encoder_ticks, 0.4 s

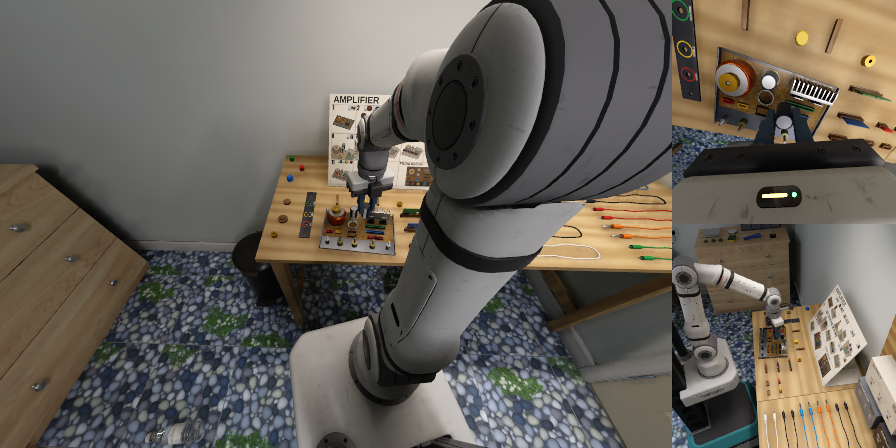R joints 10 0 126 -1 55 -12, 413 -61 88, -1 -1 -100, 5 -100 1, 23. Torso joints 305. Base. Head -14 50. Camera -2 132 552, 62 -15 -77, -24 -97 0
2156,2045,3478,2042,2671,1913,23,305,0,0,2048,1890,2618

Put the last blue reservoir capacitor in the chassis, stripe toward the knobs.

2095,2075,3505,2044,2614,1836,14,305,0,0,2048,1890,2618
